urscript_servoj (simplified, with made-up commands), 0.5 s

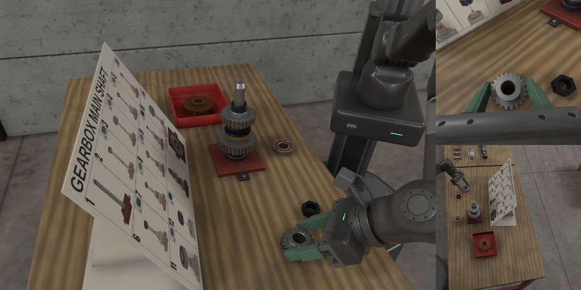R joints -2 67 55 -46 75 -59, 717 -173 20, -11 -70 -71, -99 16 0, 60. Torso joints 380. Base. Camera 1137 -200 537, -75 -23 -61, -31 95 2
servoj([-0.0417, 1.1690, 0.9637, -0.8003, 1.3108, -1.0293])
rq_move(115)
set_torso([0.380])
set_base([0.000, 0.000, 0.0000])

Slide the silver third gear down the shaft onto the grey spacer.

servoj([-0.0073, 0.9983, 1.0541, -0.7965, 1.3441, -1.1089])
rq_move(138)
